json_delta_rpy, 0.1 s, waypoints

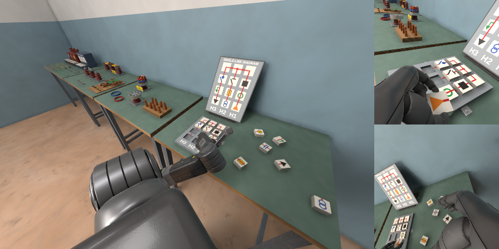R 460 -61 372, -22 87 -45, 97 14 -20, 96, tips 15 -12 123, 21 106 124, 4 106 125, -13 107 122, -28 104 102. L 376 363 80, 69 13 -71, 12 -99 -6, 24, tips 15 -20 124, 15 -73 125, 7 -45 63, -10 -43 56, -22 -42 51. Base. Head 57 39. Camera 56 72 546, 40 65 -64, 84 -54 -3

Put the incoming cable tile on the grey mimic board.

{"right": {"position": {"x": 0.3, "y": 0.0, "z": -0.1}, "rotation": {"roll": 0.0, "pitch": 0.0, "yaw": -0.1}}, "left": {"position": {"x": -10.0, "y": 27.3, "z": -17.6}, "rotation": {"roll": 0.4, "pitch": 3.1, "yaw": 10.7}, "grip": 0.10, "thumb": {"thumb_x": 1.1, "thumb_y": -19.2, "thumb_z": -4.1}, "index": {"index_x": 2.2, "index_y": 19.2, "index_z": -4.0}, "middle": {"middle_x": 0.0, "middle_y": 0.0, "middle_z": -0.1}, "ring": {"ring_x": -0.1, "ring_y": -0.3, "ring_z": -0.2}, "little": {"little_x": 0.8, "little_y": 0.8, "little_z": 0.6}}, "base": {"forward": -0.6, "left": 0.2, "turn_left": 0.0}, "head": {"pan": -0.1, "tilt": 0.0}}
